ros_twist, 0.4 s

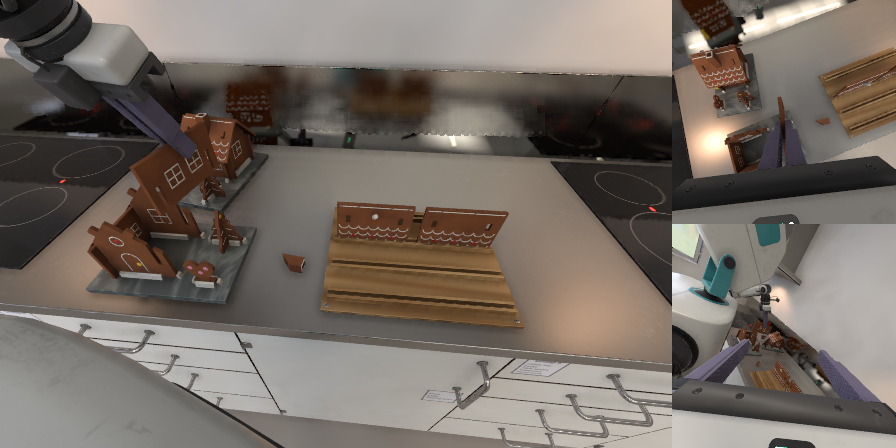R 234 -238 414, 36 93 -7, 88 -32 35, 128. L 381 398 250, 44 5 -90, 11 -99 0, 7. Base. Head 25 44. Camera 144 35 454, 64 31 -70, 43 -90 0

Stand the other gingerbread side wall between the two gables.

right_twist: {linear: {x: 0.000, y: 0.000, z: 0.000}, angular: {x: 0.00, y: 0.00, z: 0.00}}
right_gripper: {position: 0.128}
left_twist: {linear: {x: -0.065, y: 0.173, z: 0.020}, angular: {x: -0.01, y: 0.00, z: 0.50}}
left_gripper: {position: 0.008}
cmd_vel: {linear: {x: 0.000, y: 0.000}, angular: {z: 0.000}}
head: {pan: 0.00, tilt: 0.00}
